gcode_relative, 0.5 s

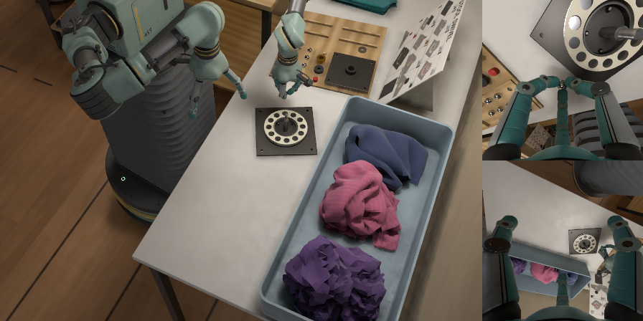R 444 -182 1116, 0 0 -100, 0 100 0, 142, tips 0 -82 147, 71 41 147, -71 41 147. L 496 125 856, 0 1 -100, 29 -96 -1, 13, tips 0 13 146, 13 -7 146, -13 -8 146. Base. Camera 1000 -848 2110, -32 45 -83, 83 55 -2

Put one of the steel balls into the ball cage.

T1 G91 G1 X-0.3 Y-0.9 Z0.0
T2 G91 G1 X5.6 Y-45.0 Z-28.1 A0.0 B0.0 C0.0 S0.0
